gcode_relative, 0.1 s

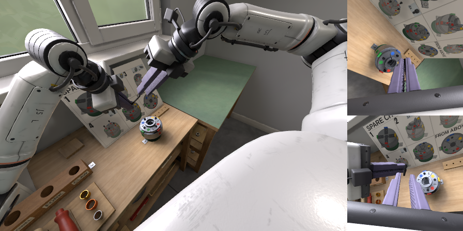R 467 -153 288, 48 46 -75, 4 -86 -50, 21. L 517 -96 213, 35 -35 -87, 87 -22 44, 4. Base. Camera 137 -46 505, 58 -39 -71, -56 -83 0

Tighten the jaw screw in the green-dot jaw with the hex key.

T2 G91 G1 X0.6 Y-0.7 Z0.2 A-0.3 B0.6 C-0.2 S0.0
